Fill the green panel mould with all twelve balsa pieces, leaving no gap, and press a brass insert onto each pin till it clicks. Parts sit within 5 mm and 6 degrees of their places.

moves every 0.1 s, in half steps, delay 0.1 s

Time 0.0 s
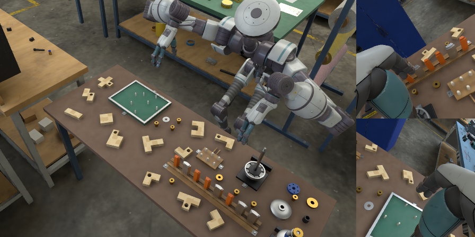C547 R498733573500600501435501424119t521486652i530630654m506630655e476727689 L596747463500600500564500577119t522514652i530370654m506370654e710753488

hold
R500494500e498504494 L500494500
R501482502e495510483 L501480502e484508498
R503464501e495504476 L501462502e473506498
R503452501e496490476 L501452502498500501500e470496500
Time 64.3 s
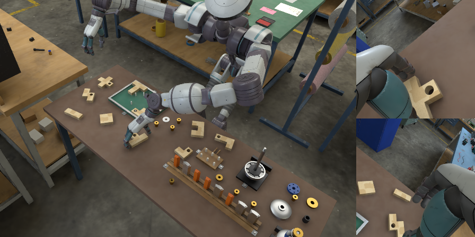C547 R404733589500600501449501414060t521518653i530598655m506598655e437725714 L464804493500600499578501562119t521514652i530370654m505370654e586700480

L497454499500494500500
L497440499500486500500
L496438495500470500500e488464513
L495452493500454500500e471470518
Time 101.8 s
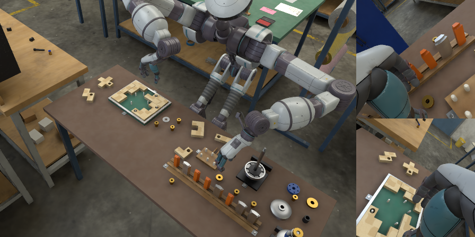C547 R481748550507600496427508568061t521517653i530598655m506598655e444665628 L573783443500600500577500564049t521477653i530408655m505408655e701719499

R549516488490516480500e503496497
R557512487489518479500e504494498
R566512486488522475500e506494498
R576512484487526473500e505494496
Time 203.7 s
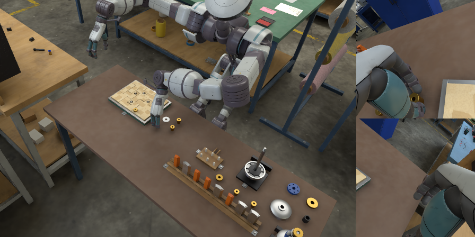C547 R399760622500600500449500414079t521508653i530608655m506607655e460730745 L487803521499600500509500600018t522463653i530425654m506424655e574706484

Lt500499499m500500499
Lt500495499i500502500m500501499
Lt500490498i500505499
Lt500490498i500506498m500503499
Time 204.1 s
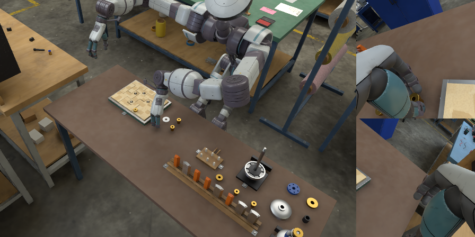C547 R399760622500600500449500414079t521508653i530608655m506607655e460730745 L487803521499600500509500600016t522461653i530426654m506424654e574706484

Lt500494499i500503499
Lm500504499
hold
hold
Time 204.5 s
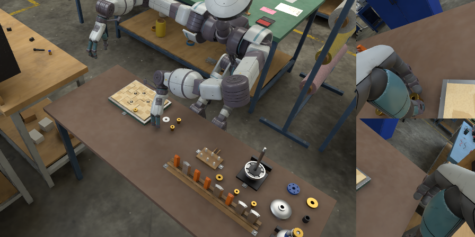C547 R399760622500600500449500414079t521508653i530608655m506607655e460730745 L487803521499600500509500600014t522460653i530427654m505424655e574706484

L500492500
L500480500
L496460506i500503499m501505498
L491446515e495470509
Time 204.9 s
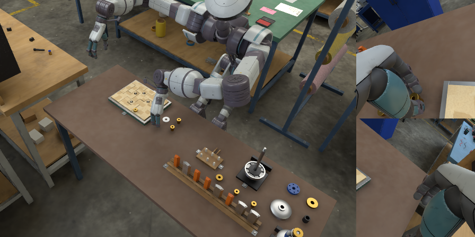C547 R399760621500600500449500414079t521508653i530608655m506607655e460730745 L487799522499600500509500600014t522460653i530427654m505424655e575704484

L477436538e477460518
L463438558t500492498e453462532
L450450579i500503499m500505498e431474543
L445464587t500491497e421488550
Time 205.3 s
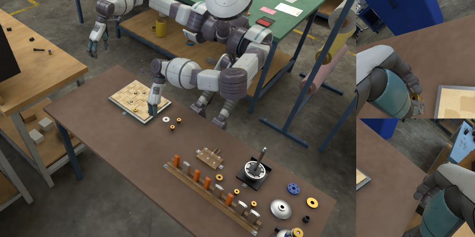C547 R399760622500600500449500414079t521508653i530608655m506607655e460730745 L481787532499600500509500600014t522460653i530428654m506424655e567698490

L441474593i499504499m500506498e415492557
L443484597e413500562
L443492597t499492498e414504565
L443500597e419512566
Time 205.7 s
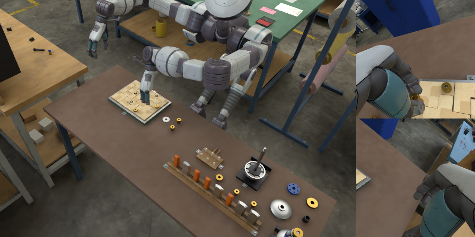C547 R399760621500600500449500414079t521508653i530608655m506607655e460729745 L469783551500600500509500600013t522460653i530428654m505424655e549697502

L440504596e421534565
L441512593e426582556
L446518585e434598551
L456522572
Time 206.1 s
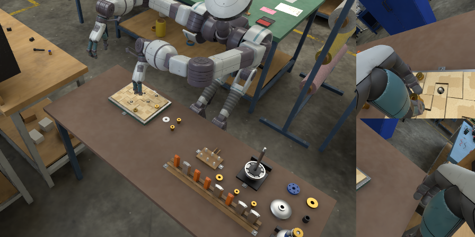C547 R399760622500600500449500414079t521508653i530608655m506607655e460730745 L457785570500600500509500600013t522460653i529428654m505424655e534710514

L466524555
L476528542
L486524525
L494518511t500493498i500501500
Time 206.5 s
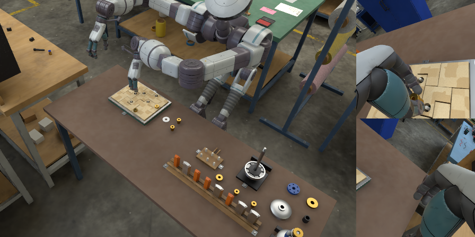C547 R399760622500600500449500414079t521508653i530608655m506607655e460729745 L452790579500600500509500600013t522460653i529428654m505424655e527716522

L498510501t499494499m501505498
Li500501500
hold
Lt500492498
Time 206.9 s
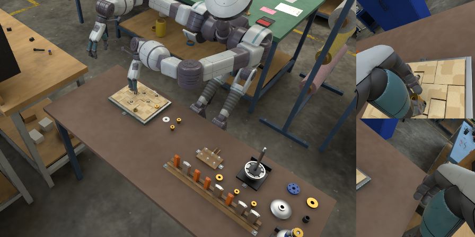C547 R399760621500600500449500414079t521508653i530608655m506607655e460729745 L452792579499600500509500600014t521461653i530428654m506424655e527717522

Lt500491497i500503499m500506497
L500502500
L502508499497500503500e501512497
L502514499e502528495
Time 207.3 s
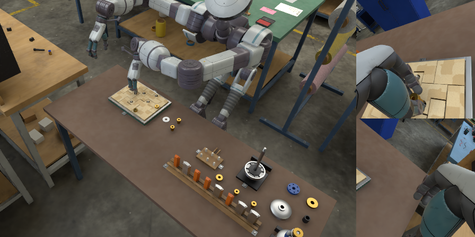C547 R399760622500600500449500414079t521508653i530608655m506607655e460729745 L452792579499600499509501600013t522460653i530428654m505424654e527717522

L502516499e502536495
L500514500e501532497
L500516500
L500516500
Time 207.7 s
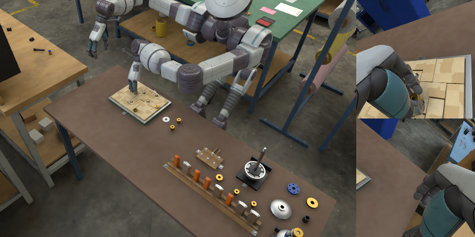C547 R399760621500600500449500414079t521508653i530608655m506607655e460729745 L452795579498600499509502600013t522460653i530428654m505424654e527724522

L500514500
L500512500
hold
L500502500
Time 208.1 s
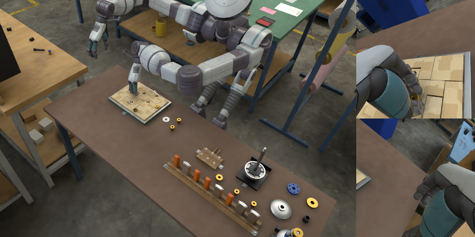C547 R399760622500600500449500414079t521508653i530608655m506607655e460729745 L452798579498600499509502600013t522460653i530428654m505424654e527725522

hold
hold
L500500500t500496499i500501500m500503499
L500502500t500501500i500501500m500501500
Li500499500m500499500
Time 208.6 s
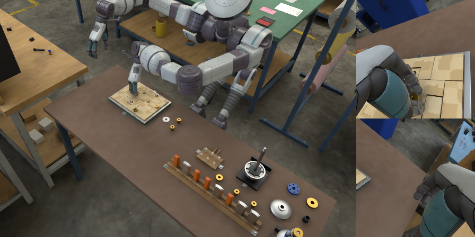C547 R399760622500600500449500414079t521508653i530608655m506607655e460729745 L452798579498600499509502600014t522460653i530428654m505424655e527725522

hold
Lt500501500i500498500m500499500
L500498500i500498500m500499500
L500490500t500505500i500495500m500495500
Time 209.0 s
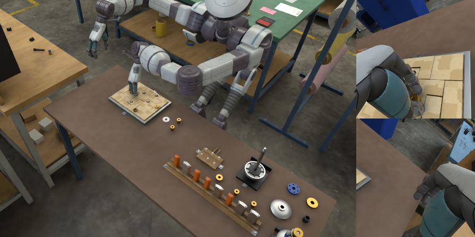C547 R399760622500600500449500414079t521508653i530608655m506607655e460729745 L452798579498600499509502600017t522462653i530427654m505423655e527725522

L500482500t500508500i500489500m500492500
L502476504t500508500i500489500m500492500
L506478510i500492500
L514486523501500497500t500502500
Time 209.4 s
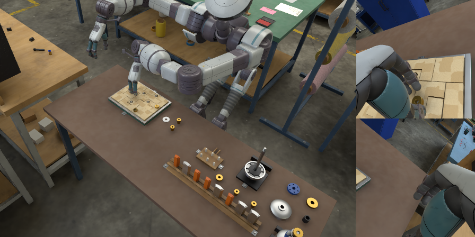C547 R399760621500600500449500414079t521508653i530608655m506607655e460729745 L452794580498600499509502600035t521470653i530415654m505414655e527724522

L520494533e492498512
L517502532501500497500e492502512
L514508524e492504512
L507518512
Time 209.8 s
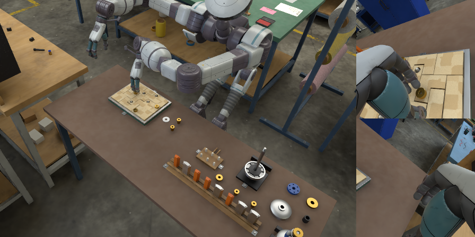C547 R399760622500600500449500414079t521508653i530608655m506607655e460729745 L455793585499600499509501600038t521471653i530413654m505413655e526724524

L502524504
L500528500
L500528500
L501534502i500498501m501499500
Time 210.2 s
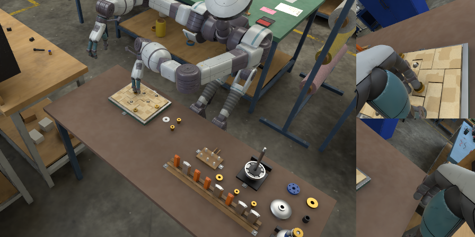C547 R399760622500600500450500414079t521508653i530608655m506607655e460729745 L456796586499600499509502600037t521471653i530414653m505413655e525726525

L500536500
L500538500i500497502
hold
Li499496503
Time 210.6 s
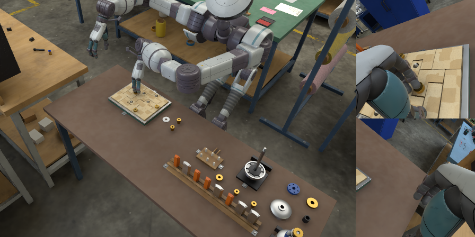C547 R400760622500600500449500414079t521508653i530608655m506607655e460729745 L456797586497600496508504600037t521471653i530415653m506412655e525726525

Li499495503
Li500494503
L501522502507500495500t500502500i500491503m500498500
L500494500504500498500i500490503e501490497
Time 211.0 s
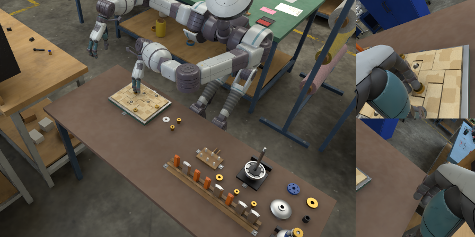C547 R400760622500600500449500414079t521508653i530608655m506607655e460729745 L456797586496600496509505600038t521472653i530415654m506412655e525726525

L505470491502500499500i500490502
L512454478502502499500i500494501
L532450457502504499500i500503499
L552456431502508499500i500505498e558466426
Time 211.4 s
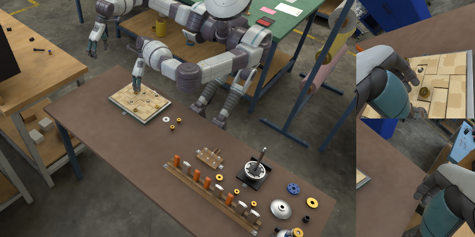C547 R399760622500600500450500414079t521508653i530608655m506607655e460730745 L459789583496600496510505599044t521473653i530406656m506411655e528721520

L568466407501510497500e579452409
L577476393503512497500e596402408
Re501498502 L584484388503510497500e609392412
L587488386503510497500e621420411
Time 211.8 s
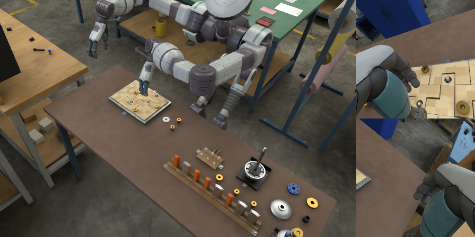C547 R399760621500600500450500414079t521508653i530608655m506607655e460729745 L473784562496600497518503598042t521473653i530411654m506410655e546705502

L588496388503512497500e628464413
L585502385501512497500e634484417
L583506386501512497500e638492426
L584512388501512497500e647502431
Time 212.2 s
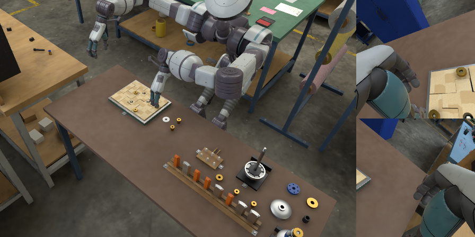C547 R399760621500600500450500414079t521508653i530608655m506607655e460729745 L491784540498600498526502597043t521473653i530411654m506410655e573700486

L580520396501512497500e641506444
L573526405501510497500e633514454
L559530422501508497500e606516469
L544538439e584536474
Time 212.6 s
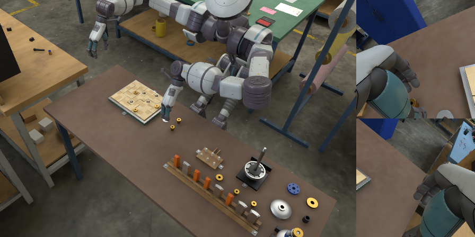C547 R399760621500600500450500414079t521508653i530608655m506607655e460729745 L506789520499600499533501594043t521473653i530411654m506410655e600702476

L527536461500504500500e552540485
L513528479
L506518493
hold
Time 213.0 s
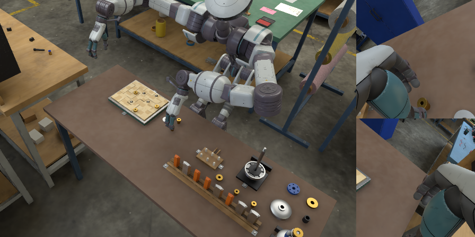C547 R399760621500600500449500414079t521508653i530608655m506607655e460729745 L509795515499600500535501594043t521473653i530411654m506410655e607708474

hold
hold
hold
L500510500t500499500i500501500m500502499
L500522500t500496500i500504500m500506499
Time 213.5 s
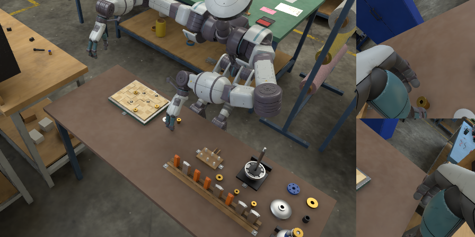C547 R399760622500600500449500414079t521508653i530608655m506607655e460729745 L510795515499600499535501594042t521473653i530411654m506411655e607709474

L500532500m500505500
L500532500t500496500i500504500m500504500
L500528500t500496500i500504500m500504500e492512501
L500518500i500504500m500505500
